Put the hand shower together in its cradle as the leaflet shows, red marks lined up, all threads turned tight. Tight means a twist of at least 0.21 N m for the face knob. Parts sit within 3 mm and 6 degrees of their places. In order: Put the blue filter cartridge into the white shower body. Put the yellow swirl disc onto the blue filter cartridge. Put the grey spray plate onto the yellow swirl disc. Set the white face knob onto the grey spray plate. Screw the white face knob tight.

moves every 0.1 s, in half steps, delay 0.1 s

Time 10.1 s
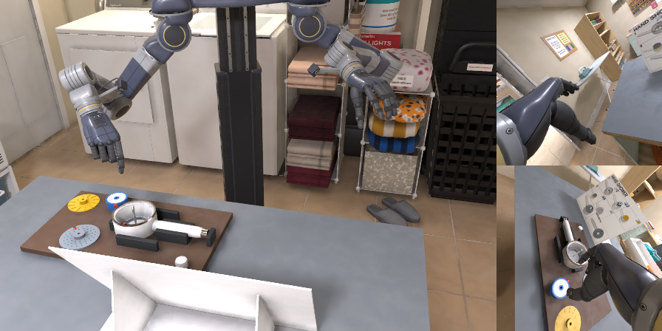C530 R407646507503600500559499419039t515510625i515584626m506544572r490540564l479539558e387634591 L573620510517582445475557578096t515512623i521394624m504394625r487393622l472396602e608620613

R490566504498476504500
R496542504500480502500
R500518502500490502500
hold
hold
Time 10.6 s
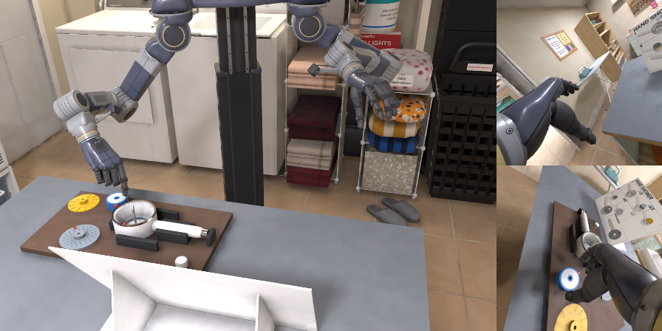C530 R404662507500600500573500431049t515503625i515591626m506544574r490540566l479539560e390638594 L573620510517582445475557578096t515512623i521394624m504394625r487393622l472396602e608620613

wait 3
R500498502
hold
hold
R498512500
R496526498
R498534500
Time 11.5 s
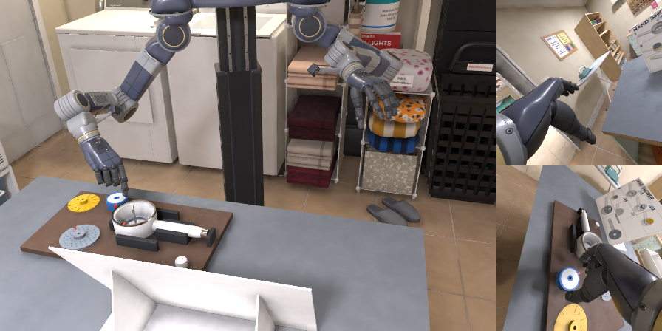C530 R404662507500600500573500431049t515503625i515591626m506544574r490540566l479539560e390638594 L573620510517582445475557578096t515512623i521394624m504394625r487393622l472396602e608620613

R498532502
R498526502
R500516502
R500508502
R500504502
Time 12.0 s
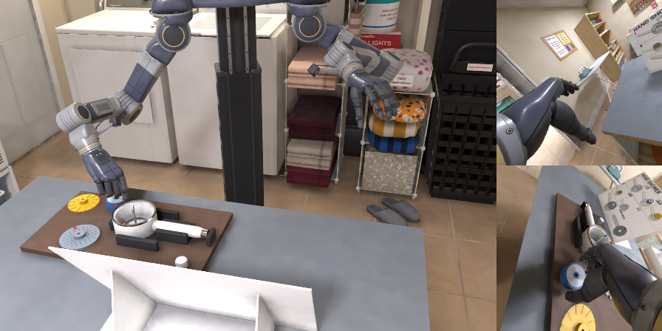C530 R403670507500600500573500431049t515503625i515591626m506544574r490540566l479539560e393640595 L573620510517582445475557578096t515512623i521394624m504394625r487393622l472396602e608620613

hold
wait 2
Rt500503500i500497500
R500500500
Rt500504500
R500498500500498500500t500503500i500497500
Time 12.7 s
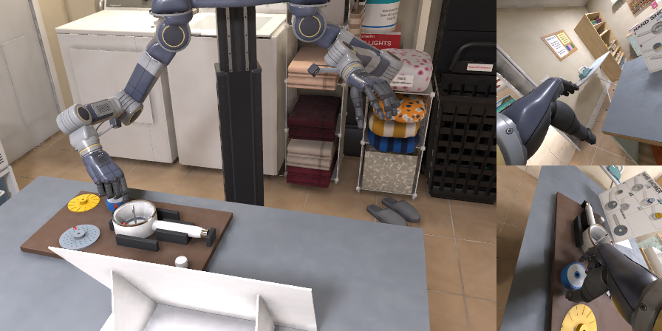C530 R403671507500600500573500431046t515505625i515589626m506544574r490540566l479539560e393641595 L573620510517582445475557578096t515512623i521394624m504394625r487393622l472396602e608620613

R500498502t500503500i500497500
Rt500503500i500497500
Rt500503500i500497500
Rt500503500i500497500
Rt500503500i500497500
R500496502t500503500i500496500
R500488502t500503500i500496500
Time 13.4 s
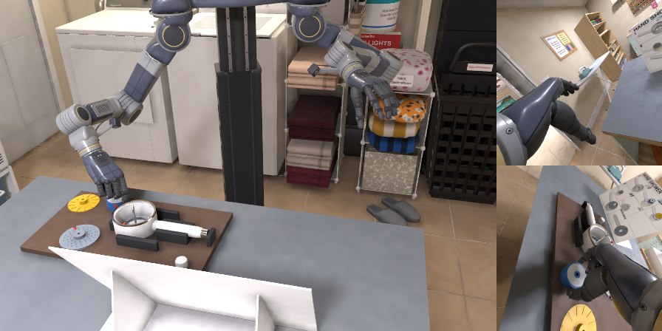C530 R403671507500600500573500432038t515510625i515583626m506544574r490540566l479539560e393640595 L573620510517582445475557578096t515512623i521394624m504394625r487393622l472396602e608620613

R500478502t500503500i500496500e486488497
R500464502t500501500i500499500l500500499
R500454502500502500500t500506499i500495499m500500498r500500499l500500498
R500450502500514500500t501510499i501490499m500500497r500500497l500500497
R500450502500530500500t501511499l501500497
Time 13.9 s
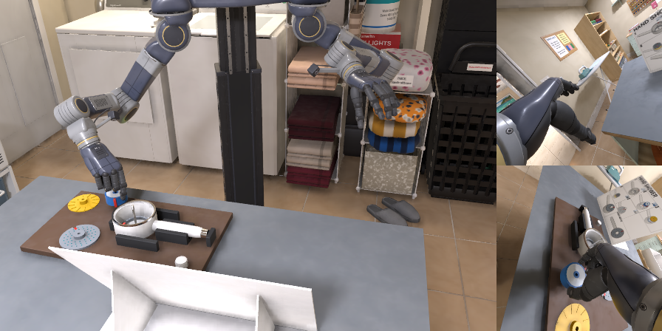C530 R403664507500600500573500431036t515512625i515581626m506544574r490540566l479539559e390638594 L573620510517582445475557578096t515512623i521394624m504394625r487393622l472396602e608620613

R502452500500546500500t501513499i501488499m500500497r500500497
R504452496500560500500m500500497r500500497l501501498
R508454492500566500500t500512499i500488499m500500497l501500498e508506500
R513460483498566500500m500500497r500500497l500500498e503502488
R521470475498566500500m500500497r500500497l500500498
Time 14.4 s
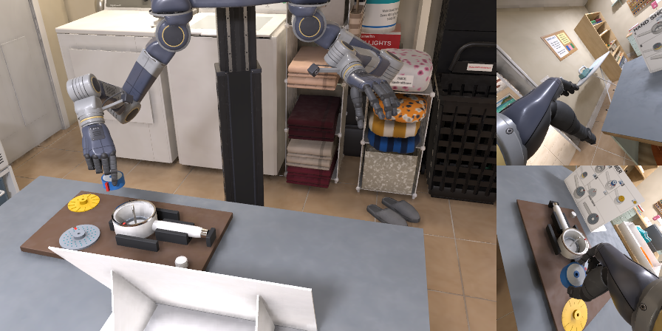C530 R404651506500600500535500406034t515513624i515580626m506544569r490540561l479540555e392639595 L573620510517582445475557578096t515512623i521394624m504394625r487393622l472396602e608620613

R525478467500566500500
R526486465500566500500m500500497r500501497l500501498
R528494463500566500500
R528498463500566500500
R526498463498566500500m500501498r499501499l500501499e514484421
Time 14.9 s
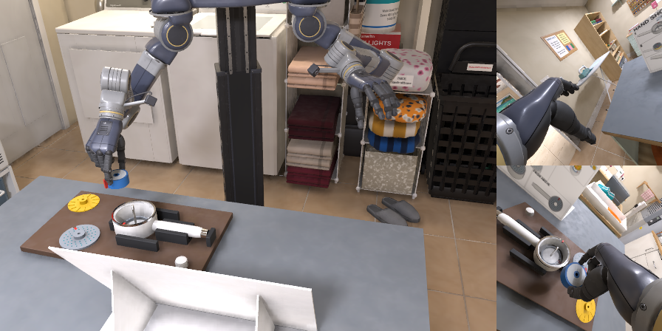C530 R410646497500600500474500403034t515513624i514580626m506544565r490541557l479541552e394639582 L573620510517582445475557578096t515512623i521394624m504394625r487393622l472396602e608620613

R526498463498566500500e518478417
R528498463500566500500e530476413
R528500463500568500500r500502499e540474412
R526502465500564500500e544474420
R525508469500552500500e543478436
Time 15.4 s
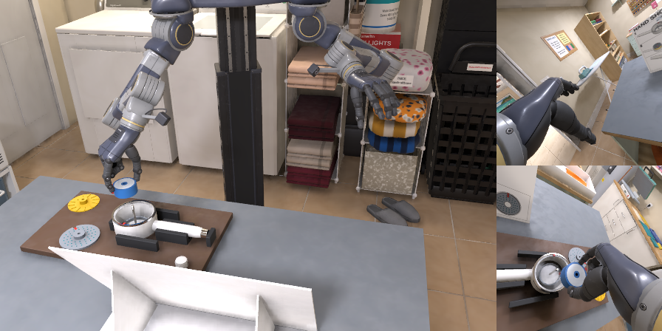C530 R418646486500600500422500438034t515513624i514580626m506545563r490542556l478542551e401633559 L573620510517582445475557578096t515512623i521394624m504394625r487393622l472396602e608620613

R521514473500538500500
R511510485498520502500
R504504498
R498502502500500500500
hold
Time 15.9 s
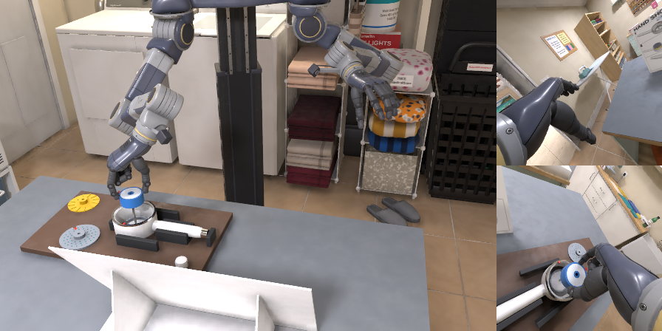C530 R423649480499600500407499463034t515513624i514580626m506545563r490543556l478542551e409630549 L573620510517582445475557578096t515512623i521394624m504394625r487393622l472396602e608620614

hold
hold
R498502500498502500500
R496506500498504500500
R498508502
R500510502
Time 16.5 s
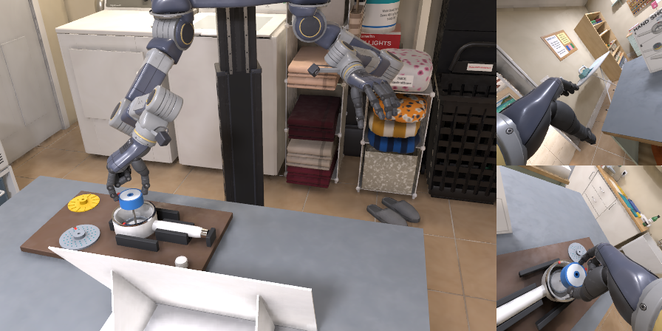C530 R422650479499600500406499465034t515513624i514580626m506545563r490543556l478542551e409631550 L573620510517582445475557578096t515512623i521394624m504394625r487393622l472396602e608620614

R500512502
R500514502
R500518502
R498524502
R498528502
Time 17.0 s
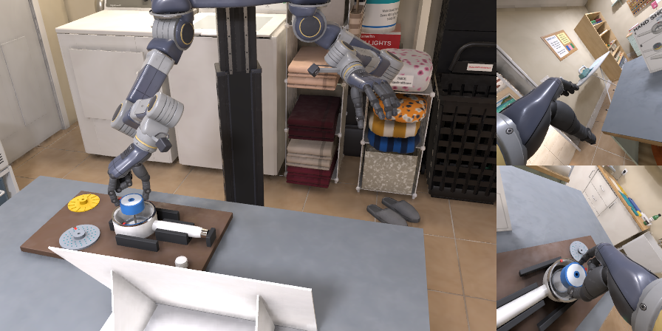C530 R422654479500600499406499465034t515513624i514580626m506545563r490543556l478542551e409632551 L573620510517582445475557578096t515512623i521394624m504394625r487393622l472396602e608620614

R498528502
R498524502
R500518502
R500516502
R500516502
